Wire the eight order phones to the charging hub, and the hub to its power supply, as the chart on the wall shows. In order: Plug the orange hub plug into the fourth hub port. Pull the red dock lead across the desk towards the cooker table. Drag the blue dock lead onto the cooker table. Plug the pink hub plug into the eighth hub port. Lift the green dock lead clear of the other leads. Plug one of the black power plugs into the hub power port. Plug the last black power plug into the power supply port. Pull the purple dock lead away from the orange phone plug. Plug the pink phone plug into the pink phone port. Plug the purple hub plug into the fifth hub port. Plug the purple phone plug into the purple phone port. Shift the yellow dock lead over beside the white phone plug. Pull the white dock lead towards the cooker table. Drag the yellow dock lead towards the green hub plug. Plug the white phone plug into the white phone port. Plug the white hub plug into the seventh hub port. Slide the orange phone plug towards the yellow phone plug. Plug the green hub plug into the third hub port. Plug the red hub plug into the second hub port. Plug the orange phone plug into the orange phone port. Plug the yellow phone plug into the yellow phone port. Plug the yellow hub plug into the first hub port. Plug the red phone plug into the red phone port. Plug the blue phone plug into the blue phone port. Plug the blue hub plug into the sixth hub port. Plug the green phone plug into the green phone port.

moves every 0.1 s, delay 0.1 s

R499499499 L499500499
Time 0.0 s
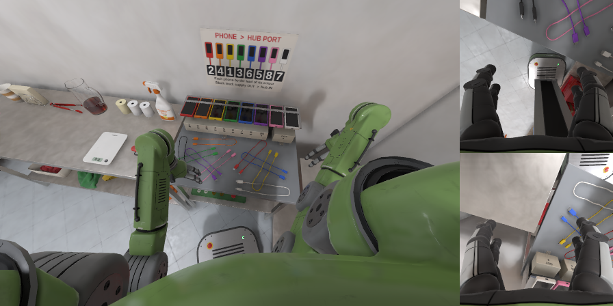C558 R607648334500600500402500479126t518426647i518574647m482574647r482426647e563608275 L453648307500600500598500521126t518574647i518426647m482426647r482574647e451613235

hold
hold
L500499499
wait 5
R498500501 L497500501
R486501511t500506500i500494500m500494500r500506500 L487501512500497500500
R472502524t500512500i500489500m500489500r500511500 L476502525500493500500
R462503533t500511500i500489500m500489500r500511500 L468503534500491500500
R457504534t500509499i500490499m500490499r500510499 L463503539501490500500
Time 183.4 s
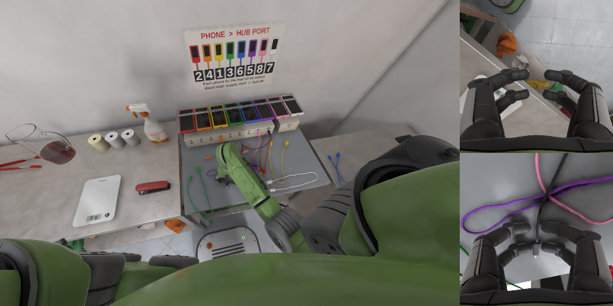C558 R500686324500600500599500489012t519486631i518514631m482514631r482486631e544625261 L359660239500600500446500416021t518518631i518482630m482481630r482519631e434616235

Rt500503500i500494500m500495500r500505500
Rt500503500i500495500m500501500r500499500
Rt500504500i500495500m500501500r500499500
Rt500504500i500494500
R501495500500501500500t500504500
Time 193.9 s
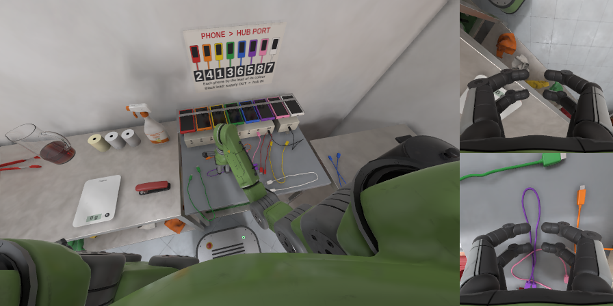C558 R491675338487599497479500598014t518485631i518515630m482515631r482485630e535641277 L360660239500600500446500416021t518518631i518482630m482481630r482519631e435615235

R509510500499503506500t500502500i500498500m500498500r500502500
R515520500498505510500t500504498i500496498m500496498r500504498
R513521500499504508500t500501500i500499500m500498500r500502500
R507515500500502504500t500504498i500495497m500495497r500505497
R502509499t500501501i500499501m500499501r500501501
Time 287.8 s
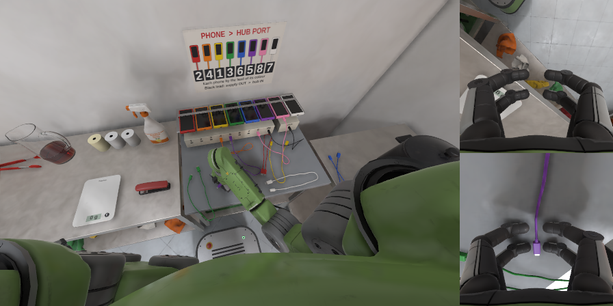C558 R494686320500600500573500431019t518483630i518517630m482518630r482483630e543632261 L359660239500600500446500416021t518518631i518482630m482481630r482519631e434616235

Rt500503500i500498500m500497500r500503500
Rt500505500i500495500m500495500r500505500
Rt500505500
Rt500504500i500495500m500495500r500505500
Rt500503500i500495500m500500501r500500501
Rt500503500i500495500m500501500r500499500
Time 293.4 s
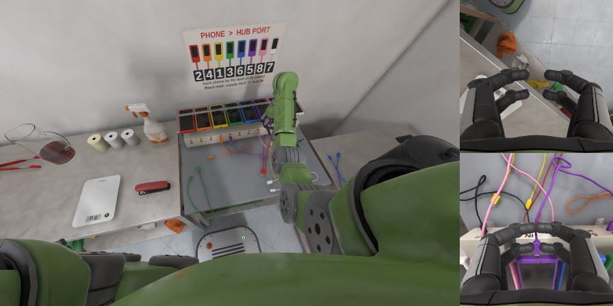C558 R556655386500600500402500479000t518493631i518505631m482512630r482489630e552615312 L359660238500600500446500416021t518518631i518482630m482481630r482519631e434615234

hold
hold
R500499502
R500499504
R499499504r500534469
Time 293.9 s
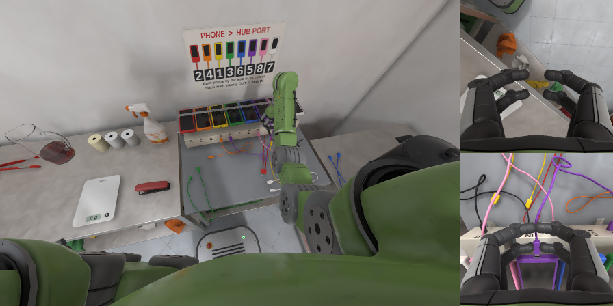C558 R556655387500600500402500479000t518493631i518505631m482512630r482489630e552615313 L359660238500600500446500416021t518518631i518482630m482481630r482519631e434615234

R499499504
hold
hold
hold
R499498504
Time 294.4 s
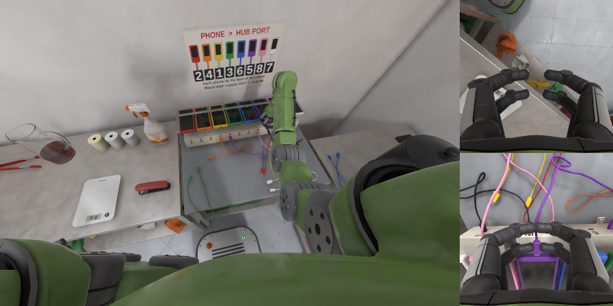C558 R556655388500600500402500479000t518493631i518505631m482512630r482489630e551615315 L359660239500600500446500416021t518518631i518482630m482481630r482519631e434616235

R499498505
hold
hold
hold
hold
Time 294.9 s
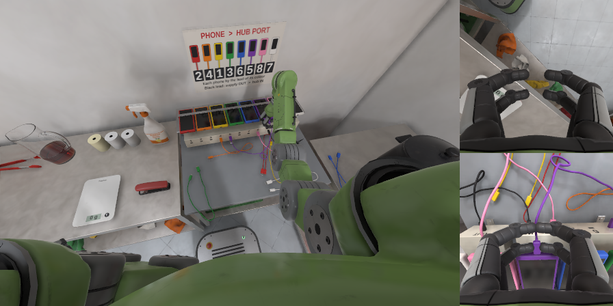C558 R555655389500600500402500479000t518493631i518505631m482512630r482489630e551614315 L359660239500600500446500416021t518518631i518482630m482481630r482519631e434616235

R499498504
R498497506
R499497507
R499498506
Rt500524477
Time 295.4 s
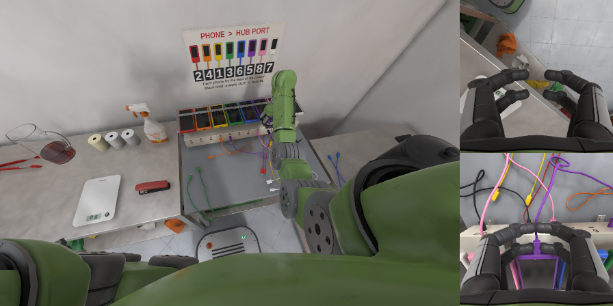C558 R555655390500600500402500479000t518493631i518505631m482512630r482489630e551614317 L359660239500600500446500416021t518518631i518482630m482481630r482519631e434616236

hold
R499498505
R500498502
R500498498t500524478r500534470
R500498498t500517485i500474477m500473479r500527479
Rt500502495i500494493m500490493r500510493
Rt500491499i500510499m500504499r500496499
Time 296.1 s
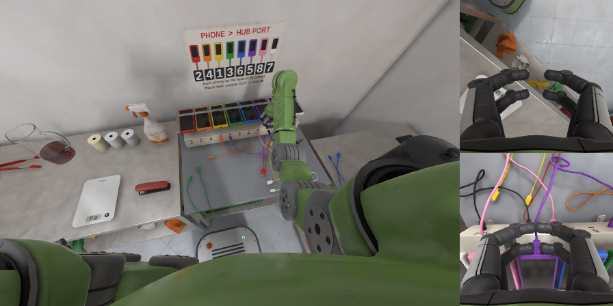C558 R555654388500600500402500479000t518493631i518505631m482512630r482489630e551614314 L359660238500600500446500416021t518518631i518482630m482481630r482519631e434615234

Rt500489500i500513500m500506500r500493500
R500499499t500489501i500514501m500507500r500493500
Rt500496501i500507501m500504501r500495501
Ri500501500r500499500
Rm500499500
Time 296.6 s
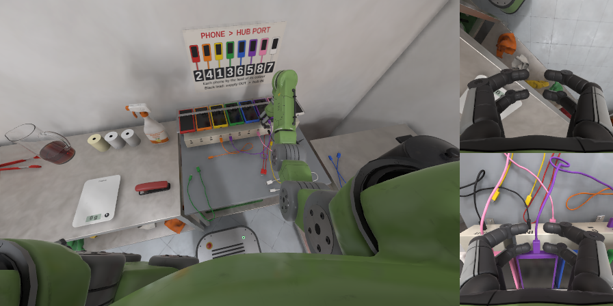C558 R555654388500600500402500479022t518481631i518519630m482518630r482482630e552614314 L359660238500600500446500416021t518518631i518482630m482481630r482519631e434615234

Rm500499500r500501500
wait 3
R500498499
R501495497
R502488489
R504484481
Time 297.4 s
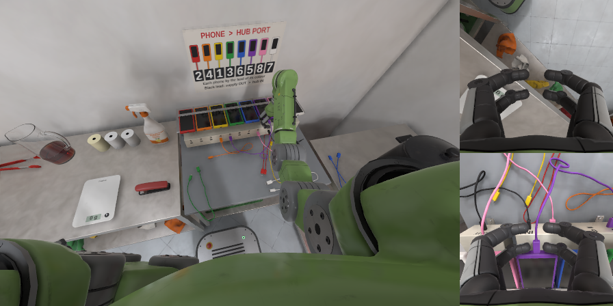C558 R555653388500600500402500479020t518482631i518517630m482517630r482482630e552614314 L359660238500600500446500416021t518518631i518482630m482481630r482519631e434615234

R506490468
R507500457t500503499i500498500m500498500r500502500
R505510455t500503498i500496498m500496498r500504498
R502516458t500511494i500484492m500484492r500516492
R500520460t500501500i500498500m500498500r500502500
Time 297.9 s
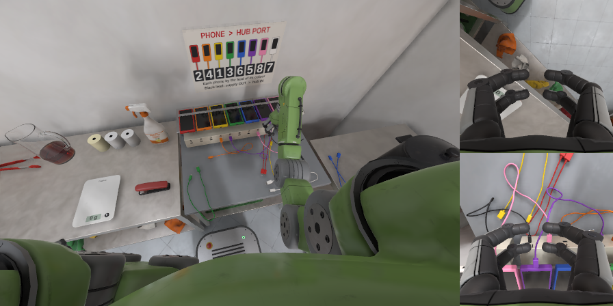C558 R558651371500600501402500479016t518484630i518516630m482516630r482484630e552617299 L359660238500600500446500416021t518518631i518482630m482481630r482519631e434615235

R500521461t500507497i500489495m500488495r500512495
R500521461t500496503i500507504m500507504r500494504
R501521461498500500500i500506504
R502522462495500499500
R502522463492499498500r500496502
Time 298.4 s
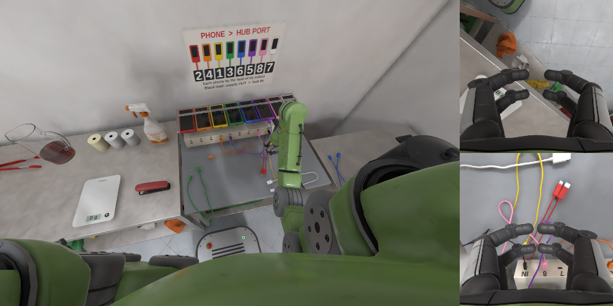C558 R558662350500600501402500479008t518487629i518511629m482511629r482489629e551627279 L359660239500600500446500416021t518518631i518482630m482481630r482519631e434615235

R503521465487498497500m500501501
R505520467484497497500
R505519469483497496500
R505517472485498496500
R503510483491499498500
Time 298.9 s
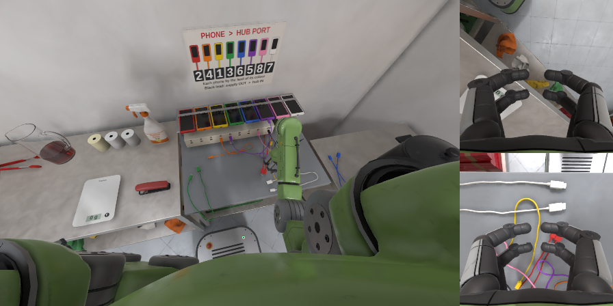C558 R560673331506597478403500475013t518486630i518514631m482515631r482486631e550624270 L359660239500600500446500416021t518518631i518482630m482481630r482519631e434616235

hold
hold
hold
R500511493e500503494
R500521488500501500500e499508488
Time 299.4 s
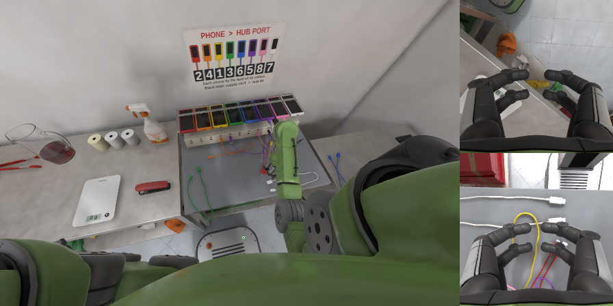C558 R560675327508595470403500474013t518486630i518514631m482515631r482486631e549622269 L359660239500600500446500416021t518518631i518482630m482481630r482519631e434616235

R500523489e499510490 Le500500500
R501517495t500503500i500497500m500497500r500503500e500507495 Le500498500
R501510498t500505500i500495500m500495500r500505500
R500504499i500495500m500495500r500505500
R500502499t500504500i500495499m500495500r500505500
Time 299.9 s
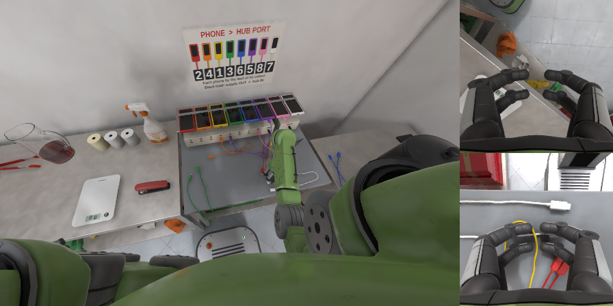C558 R560684324508595470403500475008t518488630i518512631m482512630r482488630e549625266 L359659239500600500446500416021t518518631i518482630m482481630r482519631e434614235

Rt500503500i500495499m500496500r500505500
Rt500503501i500495500m500496501r500504501
Rt500504500i500495500m500495500r500505500
Rt500504500i500495500m500495500r500505500
Rt500505499i500494499m500499499r500501499
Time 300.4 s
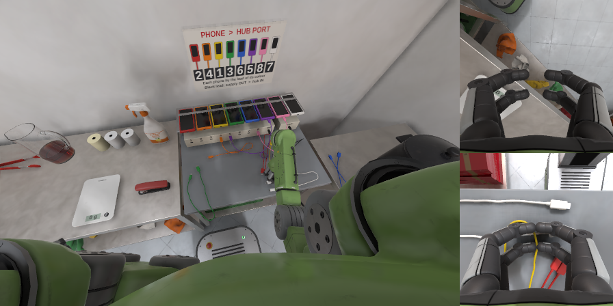C558 R560684324508595471403500475000t518493631i518506631m482508631r482493631e549625266 L359659239500600500446500416021t518518631i518482630m482481630r482519631e434614235

R501500499t500506499m500499499r500501499
R500496498
R496491496498501499500t500507494i500488492m500490494r500510494e499487500 Le500501500
R491489493496502499500t500515486i500475480m500477484r500523484
R486491488495503499500t500523478i500466466m500468471r500532471
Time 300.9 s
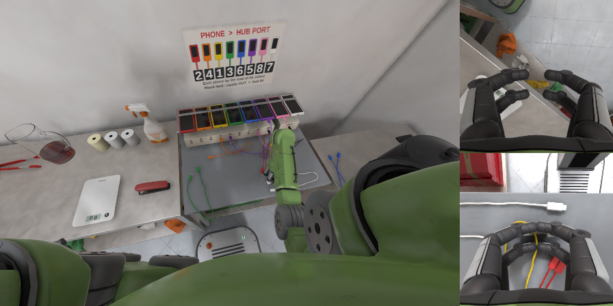C558 R559682322508595469403501476000t518495632i518506632m482507630r482493630e549624265 L359660239500600500446500416021t518518631i518482630m482481630r482519631e434616235

R482495485494503499500t501524477i500465463m500467468r500533468
R480499484494501499500m500469470
R481502485494500499500r500531470
R489502491t499523479
hold
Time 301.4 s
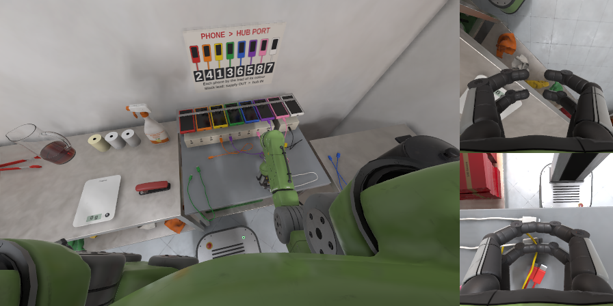C558 R549681315510591459402501479000t520496630i518505631m482505629r482495629e548619264 L359660239500600500446500416021t518518631i518482630m482481630r482519631e434616235

hold
hold
hold
hold
hold
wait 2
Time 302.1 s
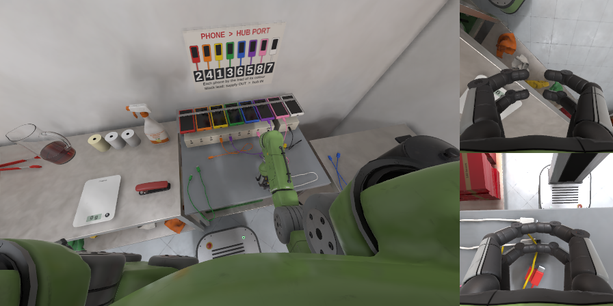C558 R549682315509591459402500479000t519496630i518505631m482505629r482495629e548619264 L359660239500600500446500416021t518518631i518482630m482481630r482519631e434616235

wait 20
Ri500466466m500469472r500531471
R500500499t500515487i500475478m500478483r500522482
Rt500499496i500496493m500497496r500503496
Rt500489500i500511499m500510501r500490501
Rt500489501i500512500m500512501r500488501
R501500500m500512502r500488502
Rm500506501r500494501
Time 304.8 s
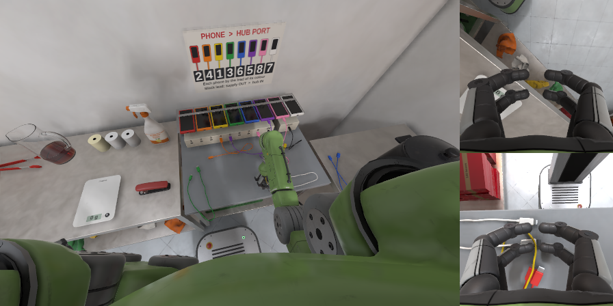C558 R549682315509591459402500479012t519485630i518513630m482514630r482486630e548619264 L359660239500600500446500416021t518518631i518482630m482481630r482519631e434616235

Rm500501500r500499500
hold
hold
Rm500499500r500501500
R500501499
R500499500
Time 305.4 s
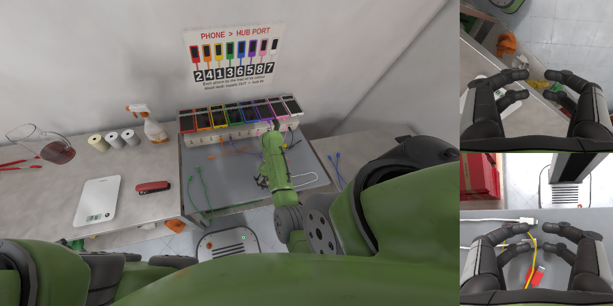C558 R549682315509591459402500479017t519483631i518516630m482517630r482483631e548619264 L359660239500600500446500416021t518518631i518482630m482481630r482519631e434616235

R501492504
R504486508500498501500
R512486513502489502500
R520489517505478503500
R528492519507468504500t500504498i500494497m500494497r500506497
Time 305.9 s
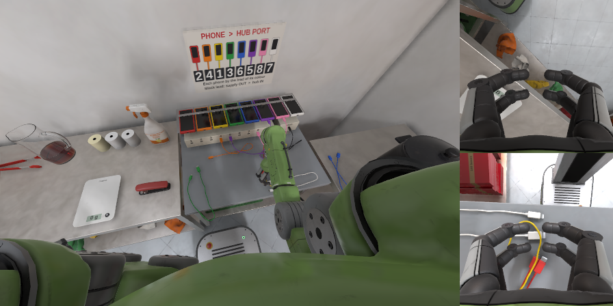C558 R552677319512592462405499468017t519483631i518516630m482517630r482483631e548616266 L359660239500600500446500416021t518518631i518482630m482481630r482519631e434616235

R533495519508463505500t500502500i500499500m500498500r500502500
R536497517508461505500t500505498i500493497m500493497r500507497
R536498515508460506500t500499501i500502502m500502502r500498502e502512486 Le500499500
R532500509506460508500r500498501e502511486
R529501505504460510500m500503502
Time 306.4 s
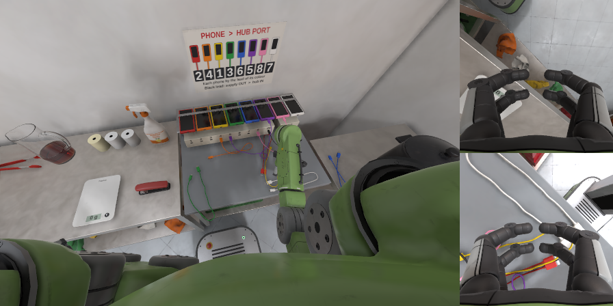C558 R570674330519597486448498415010t519487630i518513629m482513629r482487630e549618263 L359659239500600500446500416021t518518631i518482630m482481630r482519631e434615235

R528502502503460511500
R529503500503461511500
R528504499502462510500
R525503499502466509500
R515502499501480505500
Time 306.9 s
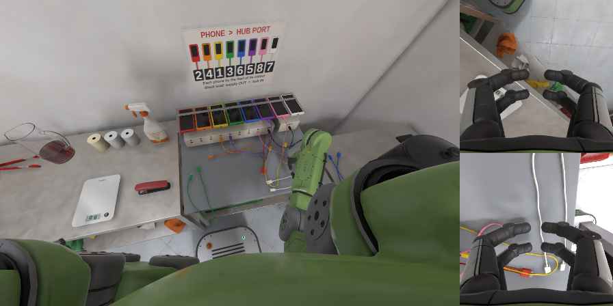C558 R584676331503600499518499402014t519485631i518515631m482515631r482485630e551618261 L359659239500600500446500416021t518518631i518482630m482481630r482519631e434615235

R505500500501493502500
hold
hold
R500500499
hold
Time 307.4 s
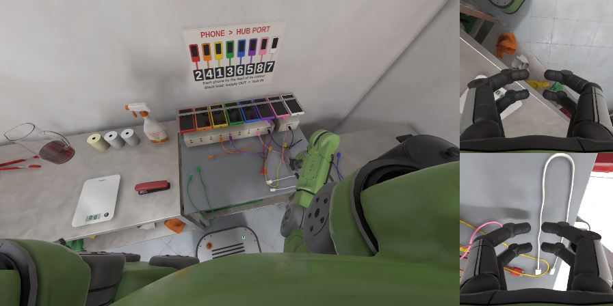C558 R586676331499600500529501404014t519485631i518515631m482515631r482485630e552617262 L359659239500600500446500416021t518518631i518482630m482481630r482519631e434615235

R496506497500502500500
R501500500500500500500
hold
R502497500
hold
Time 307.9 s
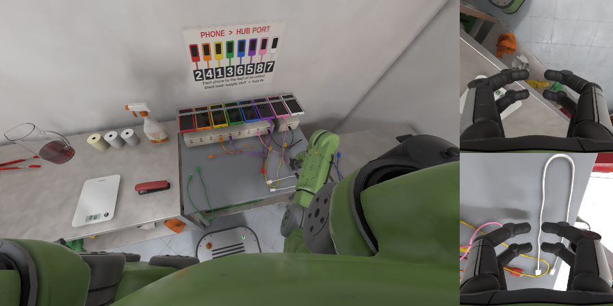C558 R586676331500600500529500404014t519485631i518515631m482515631r482485630e552617262 L359659239500600500446500416021t518518631i518482630m482481630r482519631e434615235

hold
R500501499499501500500
R501510498494504498500
R501519496489506497500e505508514 Le500499500
R500520496491505498500
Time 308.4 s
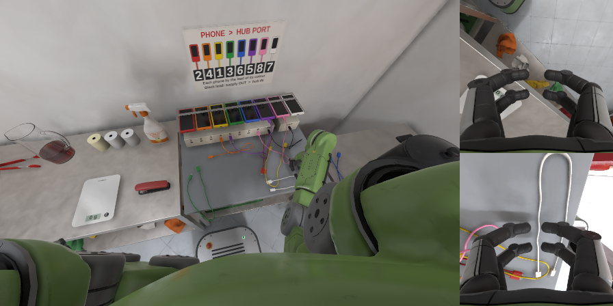C558 R587679330501600494526494404014t519485631i518515631m482515631r482485630e553617264 L359659239500600500446500416021t518518631i518482630m482481630r482519631e434615235

R500516497
R500510498
R500506498500500499500
hold
hold
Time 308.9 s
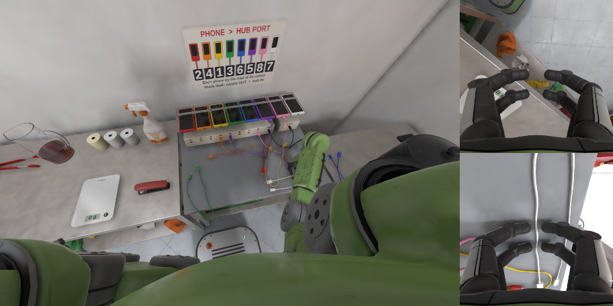C558 R586684329503599488522488403014t519485630i518515631m482515631r482485630e554620266 L359658239500600500446500416021t518518631i518482630m482481630r482519631e434614235

hold
Rt500503500i500497499m500497500r500502500
R500501499t500506501i500495500m500495500r500504501
Ri500495500m500495500
R500501499t500504500i500495500m500495500r500504500
Rt500503500i500495500m500495500r500505500
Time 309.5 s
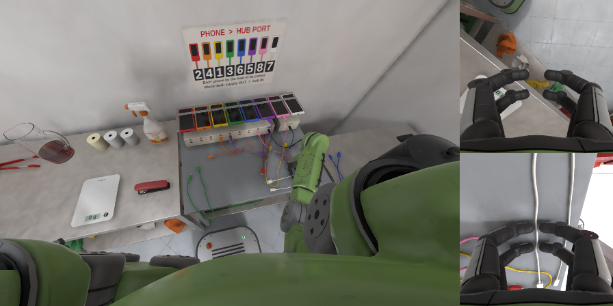C558 R586684329503599488522488403005t519491631i518511631m482511631r482489630e553620266 L359658239500600500446500416021t518518631i518482630m482481630r482519631e434614235

Rt500503500i500495500m500495500
Rt500503501i500495500m500496500r500504501
Rt500504500i500494499m500494499r500504500
Rt500504500m500494499r500505500
Rt500500499i500498498m500496498r500503499
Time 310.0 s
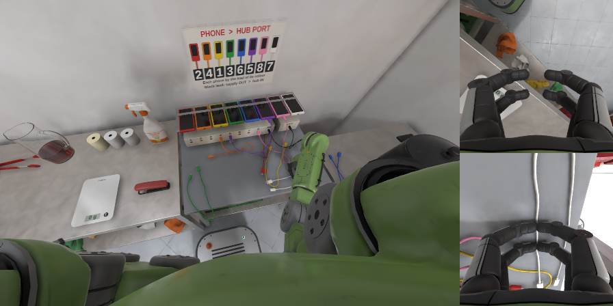C558 R586684329503599488522488403000t519494631i518507632m482507632r482493631e553620266 L359658239500600500446500416021t518518631i518482630m482481630r482519631e434614235

Rt500510492i500483488m500484488r500515489
Rt500519484i500471475m500472474r500527476
Rt500525477i500465463m500465462r500534465
Ri500465464m500466463r500534466
Rm500466464
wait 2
R501501499
R501499499
R502491499
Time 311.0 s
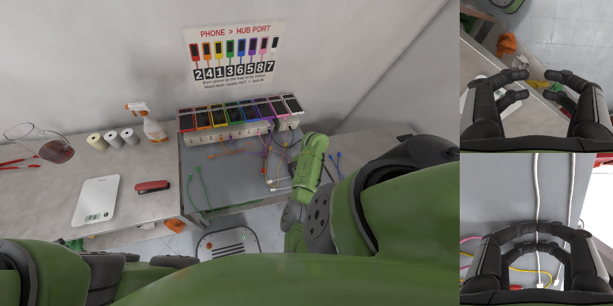C558 R586684329503599488522488403000t519495631i518506632m482505632r482494631e553620266 L359658239500600500446500416021t518518631i518482630m482481630r482519631e434614235

R504484501
R509481504501498501500
R514482507502496501500
R519485510503495501500i500465464
R522489512504494501500
